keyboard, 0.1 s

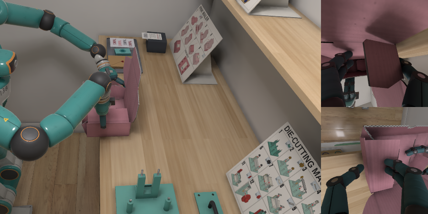R -116 817 930, 1 94 34, -17 -33 93, 47, tips 0 -33 145, 12 30 146, -12 32 147. L -87 870 1135, 45 55 -70, 88 -13 46, 99, tips 0 59 146, 12 -58 147, -12 -58 147. Base. Camera 1723, 8 62 78, 99 -13 0

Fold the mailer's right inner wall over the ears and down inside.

R> r1 w1 z5 L> x4
